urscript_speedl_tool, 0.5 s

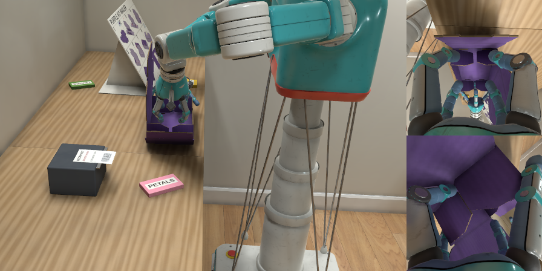R -72 591 1401, 3 64 -77, 1 -77 -64, 75, tips 0 -41 120, 85 0 117, 0 48 123, -70 0 122. L -56 501 1131, -2 93 36, -68 26 -68, 58, tips 0 36 123, 36 0 123, 0 -35 123, -35 0 123. Base. Camera 1433, 3 45 89, 100 -6 0

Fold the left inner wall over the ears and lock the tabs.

speedl(in_tool([-0.002, 0.005, -0.005, -0.01, 0.00, 0.00]), a=5) # right
rq_move(69) # right
set_thumb([0.000, 0.000, 0.000]) # right
set_index([0.000, 0.000, 0.000]) # right
set_middle([0.000, 0.000, 0.000]) # right
set_ring([0.000, 0.000, 0.000]) # right
speedl(in_tool([0.004, 0.004, -0.002, 0.00, 0.00, 0.00]), a=5) # left
rq_move(134) # left
set_thumb([0.000, 0.000, 0.000]) # left
set_index([0.000, 0.000, 0.000]) # left
set_middle([0.000, 0.000, 0.000]) # left
set_ring([0.000, 0.000, 0.000]) # left
set_base([0.000, 0.000, 0.000])
